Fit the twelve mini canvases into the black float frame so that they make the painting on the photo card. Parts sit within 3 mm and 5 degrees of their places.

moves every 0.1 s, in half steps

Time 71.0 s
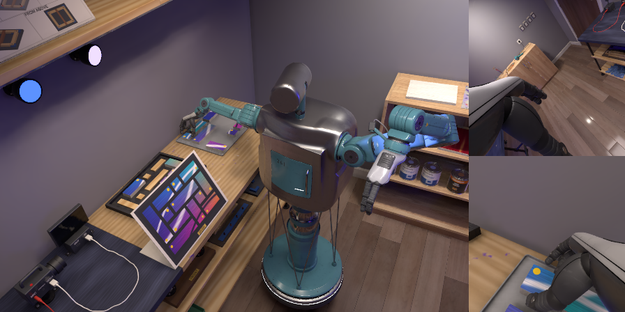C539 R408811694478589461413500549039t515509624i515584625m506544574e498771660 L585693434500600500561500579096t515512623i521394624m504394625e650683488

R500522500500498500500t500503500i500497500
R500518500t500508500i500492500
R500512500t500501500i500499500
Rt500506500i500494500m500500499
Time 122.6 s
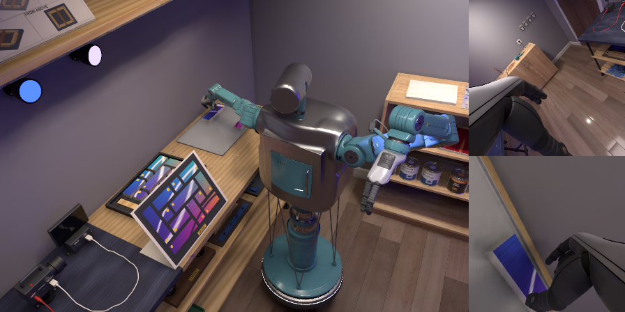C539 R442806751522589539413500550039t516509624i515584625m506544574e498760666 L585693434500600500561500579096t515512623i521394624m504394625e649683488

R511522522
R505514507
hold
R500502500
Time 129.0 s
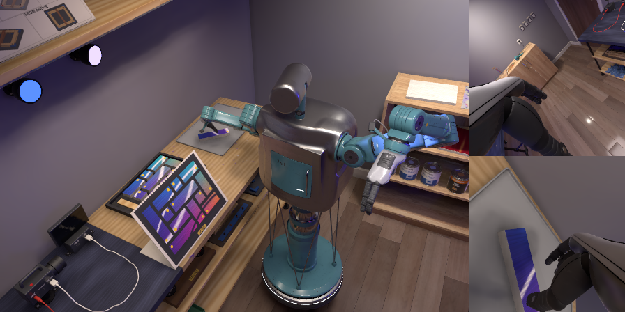C539 R446805694533590528435500576039t515510624i515584626m506544573e515781651 L585693434500600500561500579096t515512623i521394624m504394625e649683488

R506492498496428501500
R506494498497428503500
R506496500497426503500
R506496500496426501500
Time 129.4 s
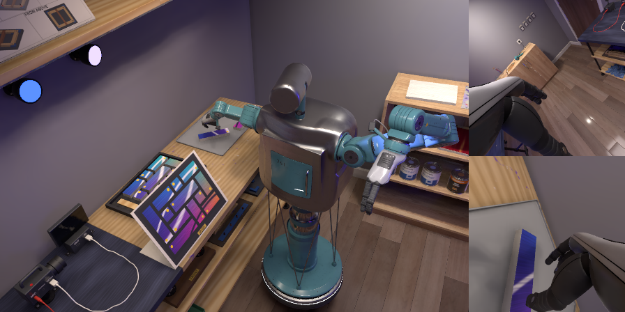C539 R446804694514591540405501532040t515509624i515584626m506544574e531774652 L585693434500600500561500579096t515512623i521394624m504394625e649683488

R505496502494428500500e542464507
R505498502494428500500e518490497
R505500502496428501500e502498499
R503498503496428501500e490496508
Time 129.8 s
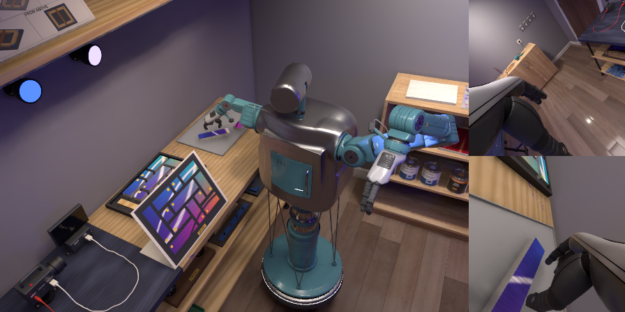C539 R447803694493592539402501480040t515509624i515584626m506544574e537769652 L585693434500600500561500579096t515512623i521394624m504394625e649683488

R503498503496428500500e474498517
R503500503497426499500e461500520
R503500501497426499500
R501500504497426499500
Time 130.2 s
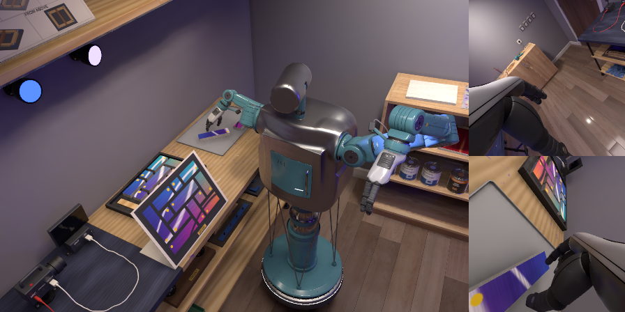C539 R447803694475593528425500433040t515509624i515584626m506544574e530768657 L585693434500600500561500579096t515512623i521394624m504394625e649683488

R502500506499426498500
R501502504499428496500
R501504504499428496500
R501506504499428496500
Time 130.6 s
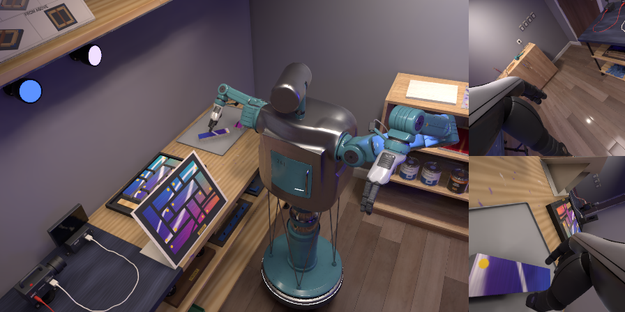C539 R447803694466593510470500405040t515509624i515584626m506544574e517760665 L585693434500600500561500579096t515512623i521394624m504394625e650683488

R501506504501434497500
R500508504501442497500
R501512504501452497500
R501516502501462497500
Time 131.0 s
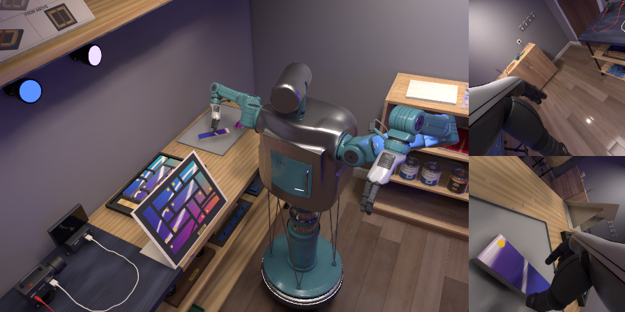C539 R447805694465594495513499401040t515509624i515584626m506544574e502754669 L585693434500600500561500579096t515512623i521394624m504394625e650683488

R501518502501474497500
R498518501501484497500
R500512500
hold
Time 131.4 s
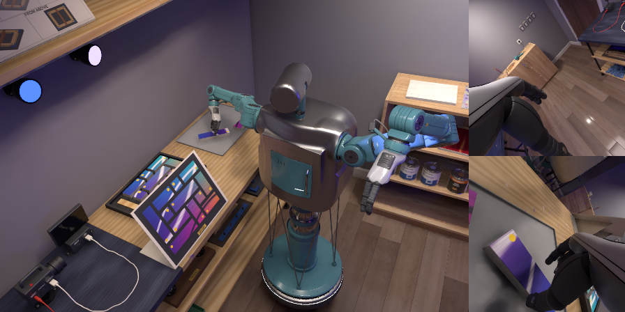C539 R447808694468594491526499403040t515509624i515584626m506544574e496753669 L585693434500600500561500579096t515512623i521394624m504394625e650683488

hold
hold
hold
R498510501501500502500
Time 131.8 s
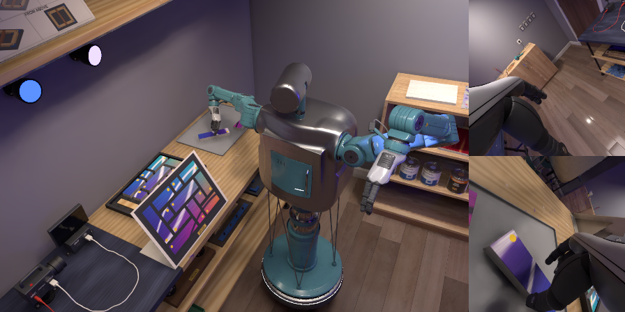C539 R447809694468594491526500403040t515509624i515584626m506544574e496753669 L585693434500600500561500579096t515512623i521394624m504394625e650683488

R497518499
R497522499
R500522500t500503500i500498500
R500518500t500508500i500492500
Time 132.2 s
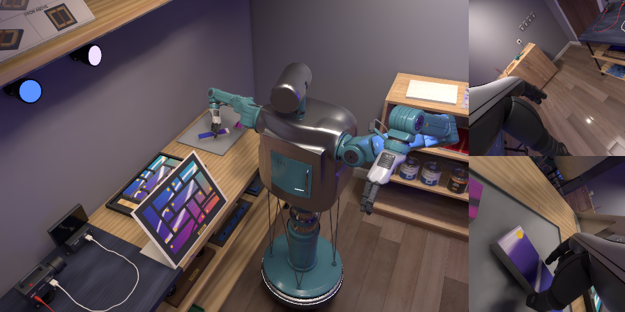C539 R447813694467594491526500403039t515510624i515584626m506544574e495754668 L585693434500600500561500579096t515512623i521394624m504394625e650683488

R500512500t500501500i501500500
Rt501506500i501495500m500500499
Rt500501500i500497500m499500500
Rt500503500
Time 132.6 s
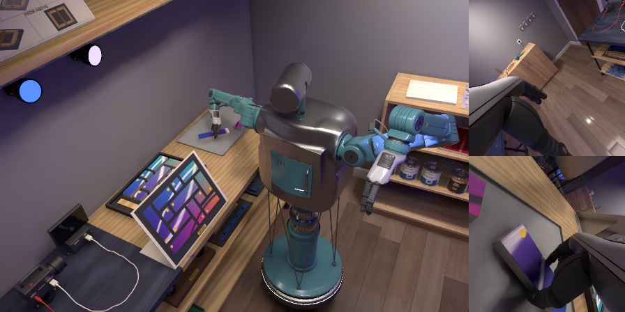C539 R447814694467594491526500403031t515515625i515578626m506544574e494755668 L585693434500600500561500579096t515512623i521394624m504394625e650683488

R500498500t500501500i500499500m500500501
R500482500t501507499i501493499m500500499
R499464498t501513498i501487498m501500497
R497446493500502500500t501516497i501484497
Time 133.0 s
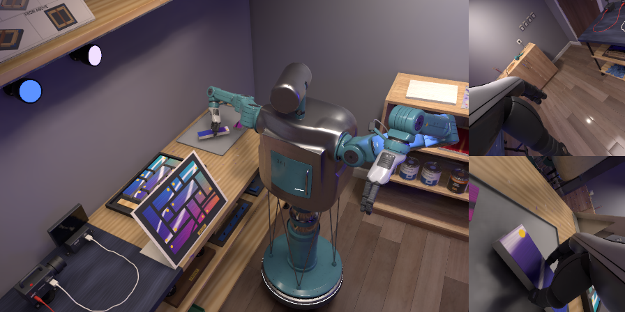C539 R447809694467594491526500403028t515517624i515577625m506544572e496754668 L585693434500600500561500579096t515512623i521394624m504394625e650683488

R494438479500504500500m500500497
R484448444498508501500t501516497i502483497m500500497
R475464411498512501500m500500497
R465480387498514501500m500500497
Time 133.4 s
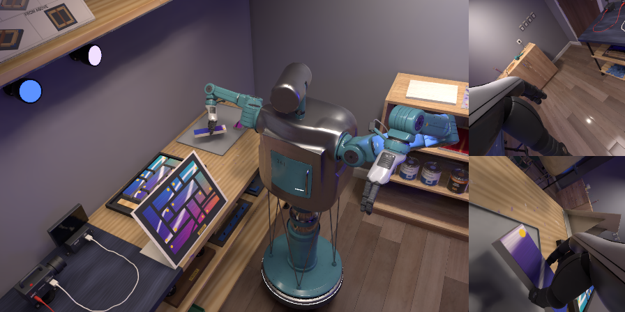C539 R443799680467594494519501402028t515517624i515577625m506544568e506756668 L585693434500600500561500579096t515512623i521394624m504394625e650683488

R459490376498516501500
R454498374498518501500m500500497
R448500376498518501500
R444500378498516501500m500500497
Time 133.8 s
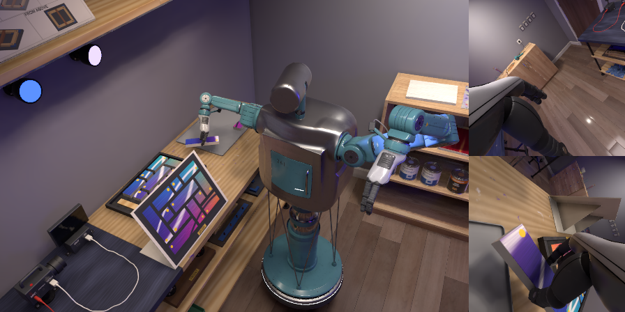C539 R435799658466594498508501400028t515517624i516577625m506544566e511765663 L585693434500600500561500579096t515512623i521394624m504394625e649683488

R441500379496516501500
R437500381497518503500
R433500382499518503500m500501499
R430500384498516501500
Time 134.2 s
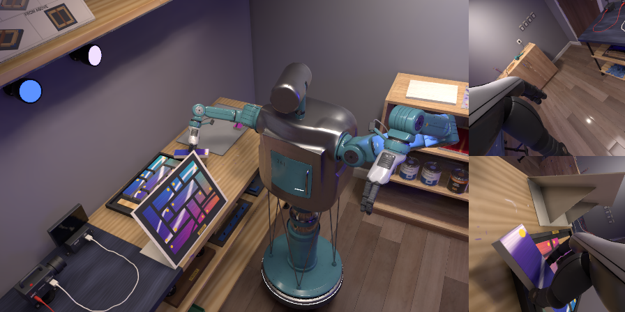C539 R420799630466594503494501400028t515517624i516577625m506544563e504771660 L585693434500600500561500579096t515512623i521394624m504394625e649683488

R424500386498516501500
R421500390498518501500
R420500392501518502500
R416500394501516502500
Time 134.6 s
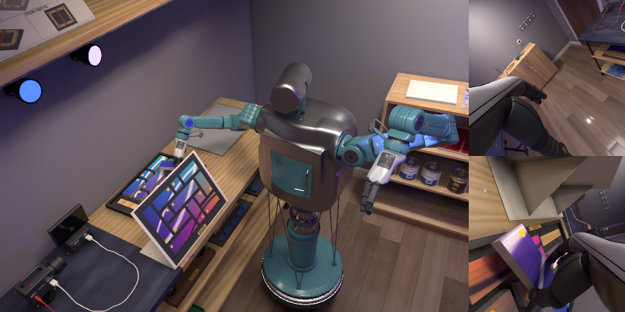C539 R405799607467594507482501402028t515517624i516577625m506545563e487773656 L585693434500600500561500579096t515512623i521394624m504394625e649683488

R411500398499516503500
R408500401499518503500
R405500403501518502500
R404500405500516500500
